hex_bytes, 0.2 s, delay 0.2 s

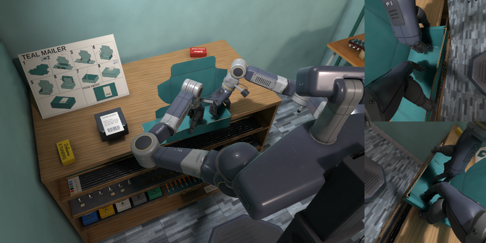R 195 973 922, 24 97 9, -90 26 -35, 29, tips 15 25 124, 24 68 125, 7 68 126, -10 40 66, -22 39 60. L 69 970 839, -15 93 -34, -35 -37 -86, 96, tips 16 10 123, 23 -103 125, 6 -111 124, -10 -40 66, -22 -39 60. Base. Camera 1839, 1 75 66, 100 -1 0

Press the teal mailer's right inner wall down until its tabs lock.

8017E281A8347DC74CC828017FD7F48017D07F38007D47E68008008008008008008008008008008008001E58008008008008008007F881D800800800800800800800800800800
